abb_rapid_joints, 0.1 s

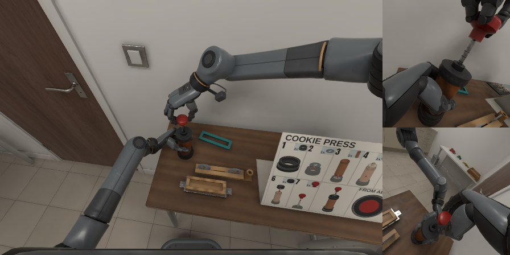R joints 92 48 -105 86 -36 43 109, 509 32 243, -1 -1 -100, -13 99 -1, 33, tips 16 21 123, 26 70 124, 6 71 124, -13 42 57. L joints 0 13 -17 97 73 -46 6, 514 14 81, -14 -89 -44, -98 17 -4, 36, tips 17 -16 123, 25 -66 124, 6 -72 124, -14 -43 56. Torso joints 801. Base. Head 0 53. Camera 123 0 698, 61 0 -79, 0 -100 0
T_ROB_R: MoveAbsJ [92.2,47.6,-104.9,86.2,-36.4,43.1,109.3], vmax, fine, tool0;
T_ROB_R: g_MoveTo 32.8;
T_ROB_R: Set_thumb [16.4,21.2,123.2];
T_ROB_R: Set_index [25.6,70.2,124.3];
T_ROB_R: Set_middle [5.6,70.8,123.9];
T_ROB_R: Set_ring [-13.5,42.1,56.9];
T_ROB_L: MoveAbsJ [0.4,13.3,-16.7,96.5,72.9,-46.4,5.7], vmax, fine, tool0;
T_ROB_L: g_MoveTo 36.3;
T_ROB_L: Set_thumb [16.6,-16.3,123.0];
T_ROB_L: Set_index [25.3,-66.5,124.0];
T_ROB_L: Set_middle [5.6,-71.6,123.9];
T_ROB_L: Set_ring [-13.6,-43.3,56.3];
Set_torso [801.4];
Set_base [0.0,0.0,0.0];
Set_head [0.0,52.6];

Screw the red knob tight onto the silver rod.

T_ROB_R: MoveAbsJ [91.6,47.0,-104.2,85.1,-35.9,45.0,106.9], vmax, fine, tool0;
T_ROB_R: g_MoveTo 34.0;
T_ROB_R: Set_thumb [16.4,20.1,123.3];
T_ROB_R: Set_index [25.6,71.6,124.3];
T_ROB_R: Set_middle [5.6,72.3,124.0];
T_ROB_R: Set_ring [-13.2,41.3,57.3];
T_ROB_L: MoveAbsJ [0.5,13.1,-17.0,96.5,72.5,-46.3,6.0], vmax, fine, tool0;
T_ROB_L: g_MoveTo 21.2;
T_ROB_L: Set_thumb [18.1,-51.4,113.0];
T_ROB_L: Set_index [25.3,-53.8,120.7];
T_ROB_L: Set_middle [4.6,-52.6,116.1];
T_ROB_L: Set_ring [-13.5,-42.8,56.1];
